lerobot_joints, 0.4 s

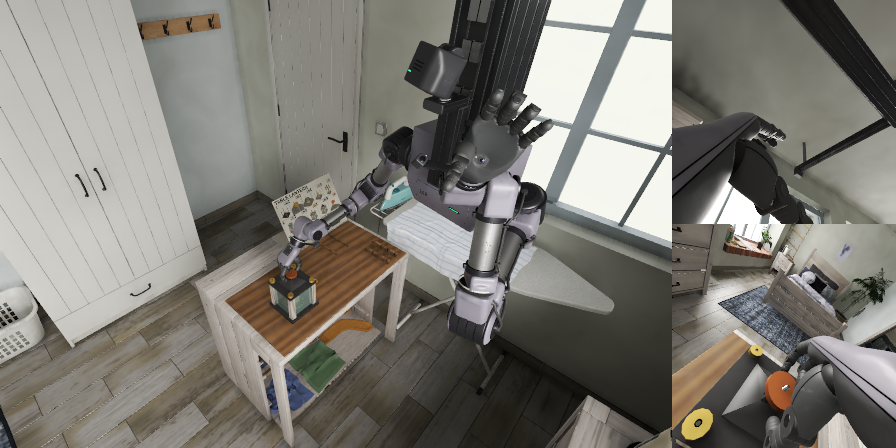R joints -16 33 94 39 -40 -12, 386 -444 200, 1 -1 -100, 98 18 1, 39, tips 15 9 116, 24 84 118, 5 43 74, -11 40 66, -27 38 59. L joints 65 18 125 150 55 -150, 512 331 1127, 86 44 25, 36 -18 -92, 96, tips 15 12 123, 26 -105 124, 5 -106 125, -16 -106 122, -40 -102 103. Torso joints 760. Base. Camera 897 563 1322, -47 -64 -61, -80 60 0
{"right_j1.pos": -16.4, "right_j2.pos": 32.6, "right_j3.pos": 94.1, "right_j4.pos": 38.7, "right_j5.pos": -39.9, "right_j6.pos": -11.9, "right_grip.pos": 41, "right_thumb_x.pos": 14.9, "right_thumb_y.pos": 9.4, "right_thumb_z.pos": 116.0, "right_index_x.pos": 24.1, "right_index_y.pos": 83.7, "right_index_z.pos": 117.8, "right_middle_x.pos": 5.0, "right_middle_y.pos": 43.4, "right_middle_z.pos": 74.2, "right_ring_x.pos": -11.3, "right_ring_y.pos": 39.6, "right_ring_z.pos": 65.6, "right_little_x.pos": -27.1, "right_little_y.pos": 37.8, "right_little_z.pos": 59.4, "left_j1.pos": 65.2, "left_j2.pos": 18.1, "left_j3.pos": 124.9, "left_j4.pos": 150.3, "left_j5.pos": 54.6, "left_j6.pos": -149.9, "left_grip.pos": 100, "left_thumb_x.pos": 15.0, "left_thumb_y.pos": 12.0, "left_thumb_z.pos": 123.1, "left_index_x.pos": 25.9, "left_index_y.pos": -105.4, "left_index_z.pos": 124.4, "left_middle_x.pos": 5.0, "left_middle_y.pos": -106.2, "left_middle_z.pos": 125.3, "left_ring_x.pos": -16.1, "left_ring_y.pos": -106.3, "left_ring_z.pos": 121.7, "left_little_x.pos": -39.7, "left_little_y.pos": -102.0, "left_little_z.pos": 103.2, "t1.pos": 760.0, "forward.pos": 0.0, "left.pos": 0.0, "turn_left.pos": 0.0}

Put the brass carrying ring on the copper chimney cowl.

{"right_j1.pos": -18.2, "right_j2.pos": 35.3, "right_j3.pos": 98.4, "right_j4.pos": 38.1, "right_j5.pos": -41.4, "right_j6.pos": -7.6, "right_grip.pos": 41, "right_thumb_x.pos": 15.0, "right_thumb_y.pos": 9.3, "right_thumb_z.pos": 116.2, "right_index_x.pos": 23.9, "right_index_y.pos": 83.5, "right_index_z.pos": 117.8, "right_middle_x.pos": 5.0, "right_middle_y.pos": 43.7, "right_middle_z.pos": 73.5, "right_ring_x.pos": -11.4, "right_ring_y.pos": 40.0, "right_ring_z.pos": 65.3, "right_little_x.pos": -27.4, "right_little_y.pos": 37.8, "right_little_z.pos": 58.9, "left_j1.pos": 65.2, "left_j2.pos": 18.1, "left_j3.pos": 124.9, "left_j4.pos": 150.2, "left_j5.pos": 54.6, "left_j6.pos": -149.9, "left_grip.pos": 100, "left_thumb_x.pos": 15.0, "left_thumb_y.pos": 12.0, "left_thumb_z.pos": 123.1, "left_index_x.pos": 25.9, "left_index_y.pos": -105.4, "left_index_z.pos": 124.4, "left_middle_x.pos": 5.0, "left_middle_y.pos": -106.2, "left_middle_z.pos": 125.3, "left_ring_x.pos": -16.1, "left_ring_y.pos": -106.3, "left_ring_z.pos": 121.7, "left_little_x.pos": -39.7, "left_little_y.pos": -102.0, "left_little_z.pos": 103.2, "t1.pos": 760.1, "forward.pos": 0.0, "left.pos": 0.0, "turn_left.pos": 0.0}
